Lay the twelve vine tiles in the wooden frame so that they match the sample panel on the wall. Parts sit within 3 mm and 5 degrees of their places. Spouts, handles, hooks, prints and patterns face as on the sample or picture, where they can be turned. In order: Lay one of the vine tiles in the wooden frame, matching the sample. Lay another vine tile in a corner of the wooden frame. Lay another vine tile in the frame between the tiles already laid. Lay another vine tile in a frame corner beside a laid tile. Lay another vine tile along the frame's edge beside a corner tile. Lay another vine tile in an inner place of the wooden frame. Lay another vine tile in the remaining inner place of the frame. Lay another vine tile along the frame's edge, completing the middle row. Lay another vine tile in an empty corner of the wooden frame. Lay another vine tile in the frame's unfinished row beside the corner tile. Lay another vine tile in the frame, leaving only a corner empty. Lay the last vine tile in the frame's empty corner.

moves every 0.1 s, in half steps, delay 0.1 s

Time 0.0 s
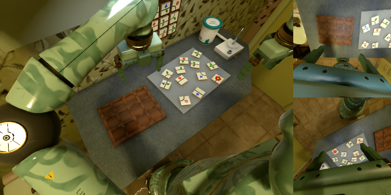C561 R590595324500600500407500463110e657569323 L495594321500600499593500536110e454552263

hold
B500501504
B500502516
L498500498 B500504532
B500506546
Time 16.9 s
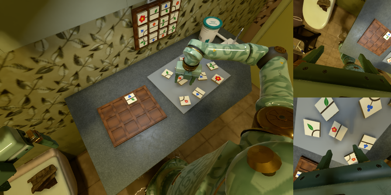C561 R549654356500600500597500476066e618602346 L431594255501600500568500574110e435557185

R613498528500534500500
R616502529500536500500
R613506528500534498500
R607512525500532498500
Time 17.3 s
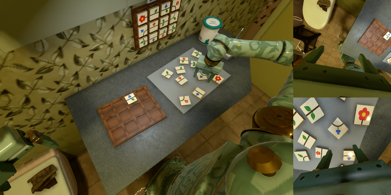C561 R574654362500600500587500451066e638590333 L431594255501600500568500574110e435557185

R599516524500530500500
R586518522500526500500
R571518516502520498500
R550514511502514498500e511494482
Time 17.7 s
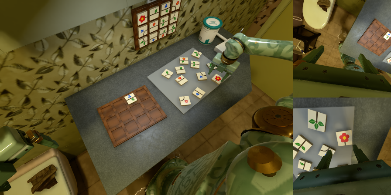C561 R594658368500600500575500434066e647582323 L431594255501600500568500574110e435557185

R529508508500510500500e508502489
R512504502
hold
hold
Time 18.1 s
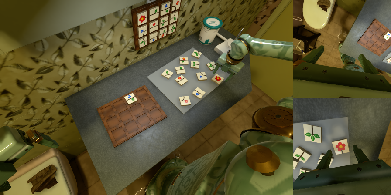C561 R600660369500600500571500429066e649581320 L431594255501600499568500574110e435557185

hold
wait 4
R496506503
R497512505
R499516504500502500500
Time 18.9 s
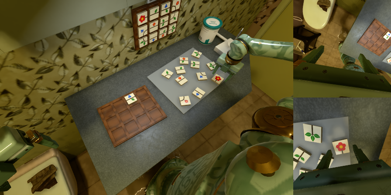C561 R599661370500600500571500429066e648582320 L431594255501600500568500574110e435557185

R498518502
R498516500
R500514500
R502512498
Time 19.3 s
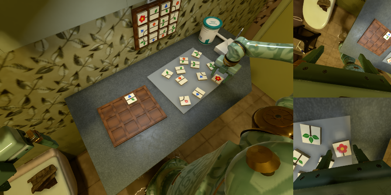C561 R599665370500600500570500429066e647583322 L431594255501600499568500574110e435557185

R500508498500500500483
R500504500
hold
R502500500500500500497
